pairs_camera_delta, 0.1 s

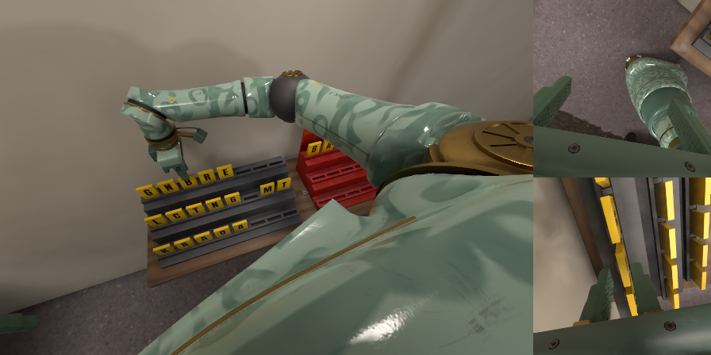R -239 -16 561, 0 57 82, 32 78 -54, 23. L -428 263 288, 0 56 83, 79 -51 34, 110. Base. Head -38 56. Camera 1455, 0 -56 -83

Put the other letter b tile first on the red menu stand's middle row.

R: position x=+1 y=+5 z=+7 | L: position x=+0 y=+0 z=+0 | base forward=+0 left=+0 turn_left=+0.0
